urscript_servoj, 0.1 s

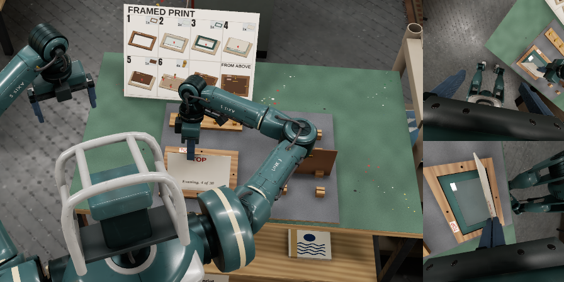R joints 81 59 -80 102 -75 100 -20, 395 -264 135, -31 15 -94, -85 40 34, 1. L joints 123 12 -79 72 -62 115 -110, 415 28 441, 0 0 -100, 0 -100 0, 110. Torso joints 426. Base. Camera -490 67 1484, 54 -24 -80, -38 -93 2
servoj([1.4099, 1.0257, -1.3958, 1.7806, -1.3132, 1.7478, -0.3450]) # right
rq_move(253) # right
servoj([2.1491, 0.2048, -1.3755, 1.2502, -1.0845, 2.0108, -1.9279]) # left
rq_move(0) # left
set_torso([0.426])
set_base([0.000, 0.000, 0.0000])

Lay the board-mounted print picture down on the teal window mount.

servoj([1.4079, 1.0309, -1.3951, 1.7886, -1.3130, 1.7423, -0.3317]) # right
rq_move(255) # right
set_base([0.000, 0.000, -0.0001])
